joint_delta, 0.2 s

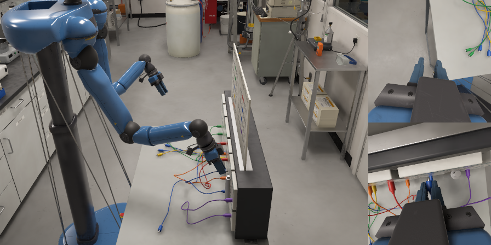R joints 26 23 87 8 -86 -17, 613 -441 189, 43 -5 -90, -13 -99 -1, 13. L joints 39 -6 127 27 -104 -53, 407 352 203, 45 -20 -87, -42 -91 -1, 28. Torso joints 809. Base. Camera 365 -1627 1094, 7 87 -49, 100 -9 -3

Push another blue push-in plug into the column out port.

R495522468495504503487 L498501499499501501500 B500500500
